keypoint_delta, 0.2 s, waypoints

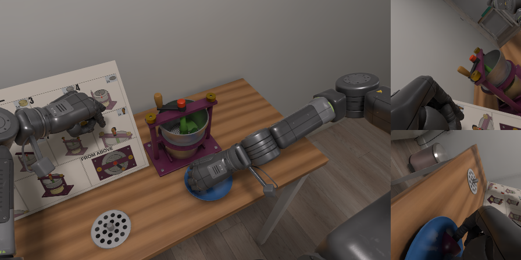R 27 647 385, -28 86 42, -84 0 -55, 9, tips 15 29 124, 16 62 125, 6 44 72, -10 40 64, -21 39 58. L -217 465 430, 18 87 46, -68 45 -58, 0, tips 21 -44 80, 18 -48 125, 7 -44 75, -10 -40 66, -22 -39 60. Base. Camera 666, 2 75 67, 100 -2 0

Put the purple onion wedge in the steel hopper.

R501496500493500495508500505t501507499i501493498m500500497r500500497l501500498 L500500500t500500500i500500500m500500500r500500500l500500500 B500500500
